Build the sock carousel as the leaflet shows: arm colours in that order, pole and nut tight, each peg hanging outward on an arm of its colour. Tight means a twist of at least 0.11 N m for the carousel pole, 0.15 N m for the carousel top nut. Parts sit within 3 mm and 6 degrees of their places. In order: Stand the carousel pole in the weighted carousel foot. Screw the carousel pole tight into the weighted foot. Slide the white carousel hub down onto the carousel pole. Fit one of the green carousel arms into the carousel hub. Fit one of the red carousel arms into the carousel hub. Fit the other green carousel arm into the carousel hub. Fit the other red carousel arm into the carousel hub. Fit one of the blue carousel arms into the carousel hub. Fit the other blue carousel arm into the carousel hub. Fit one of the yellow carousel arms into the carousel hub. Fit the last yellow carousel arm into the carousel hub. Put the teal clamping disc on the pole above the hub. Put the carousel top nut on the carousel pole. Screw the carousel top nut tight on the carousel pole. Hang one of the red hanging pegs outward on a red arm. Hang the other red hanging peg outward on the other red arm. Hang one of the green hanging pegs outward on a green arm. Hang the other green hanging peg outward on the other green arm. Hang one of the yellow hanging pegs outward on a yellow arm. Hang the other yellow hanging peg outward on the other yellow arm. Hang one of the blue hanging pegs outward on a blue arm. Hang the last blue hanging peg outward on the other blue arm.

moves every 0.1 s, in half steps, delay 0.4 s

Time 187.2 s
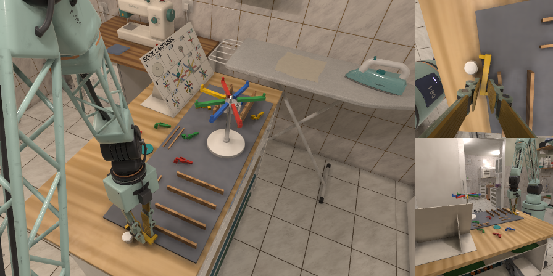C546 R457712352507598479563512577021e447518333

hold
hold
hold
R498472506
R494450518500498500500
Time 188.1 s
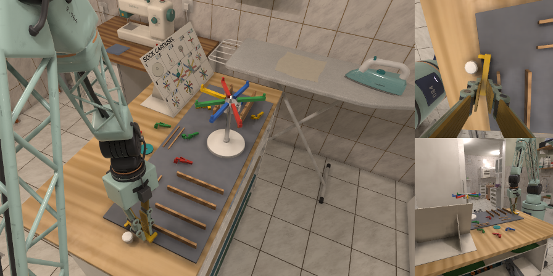C546 R457708353507598479563512577013e446516330

R445498614507496501500
R445500614510496500500
R443498616512498501500
R443500616512500501500
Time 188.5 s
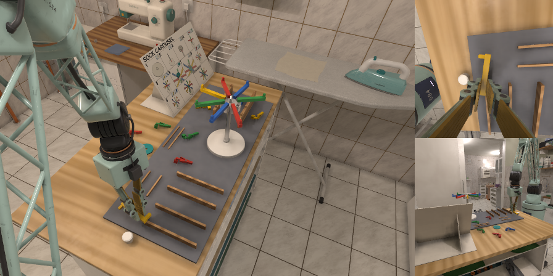C546 R449704369511598481560509579013e440516330

R451506606512500501500
R457518591
R468540564509500502500
R481558541
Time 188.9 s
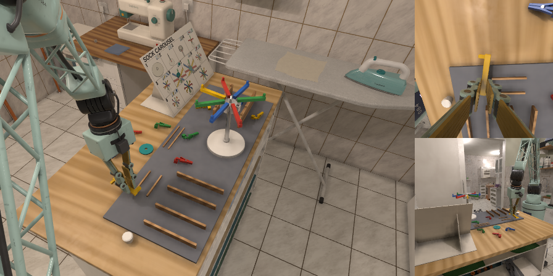C546 R437704394513598485559505581013e432522340

R492542517
R498516506
hold
hold
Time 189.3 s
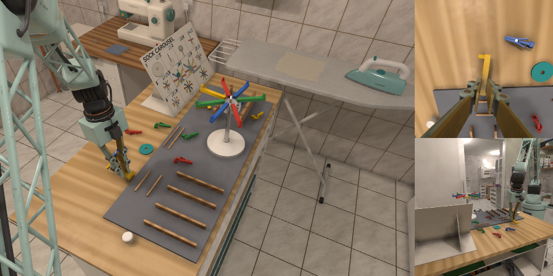C546 R428710411513598488559502581013e426529351

hold
R500504500
R500508500
R500510500
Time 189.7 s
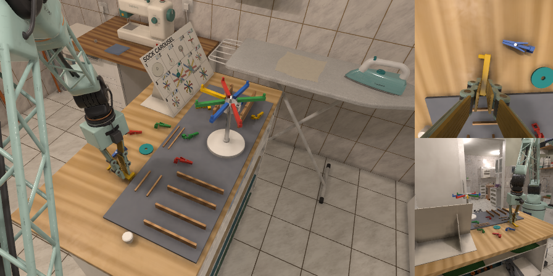C546 R428714412512599490559501581013e425532355

R500510500
R500500500
hold
hold
